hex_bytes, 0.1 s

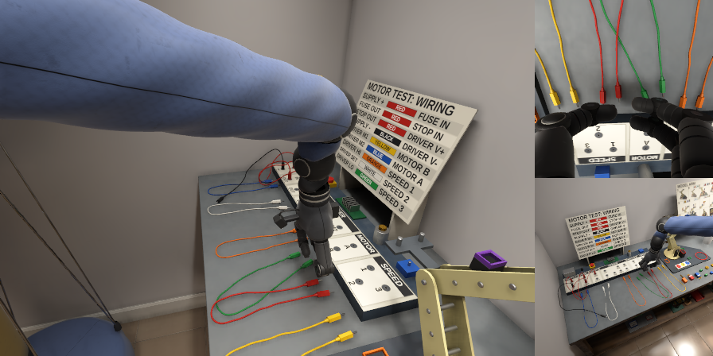R 109 468 476, 10 99 7, -18 -5 98, 19, tips 0 -22 159, 15 20 160, -15 20 160. Base. Camera 538, 0 47 88, 100 0 0

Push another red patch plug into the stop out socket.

80C7E183B84883678DDEF8008008008008008008008008007FF8007FD
